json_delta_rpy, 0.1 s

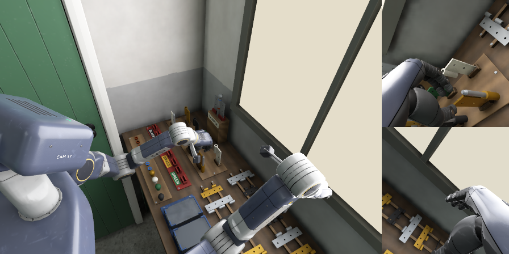R 581 -199 1170, 0 0 -100, 100 0 0, 96, tips 15 -12 123, 21 106 124, 4 106 125, -13 107 122, -28 104 102. L 566 238 989, 9 33 -94, -99 15 -4, 21, tips 15 -29 124, 24 -64 125, 7 -65 125, -10 -40 67, -21 -39 59. Base. Camera 134 -327 1749, 42 63 -66, 83 -55 0

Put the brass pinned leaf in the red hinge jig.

{"left": {"position": {"x": -0.5, "y": 0.4, "z": -7.5}, "grip": 0.22}}
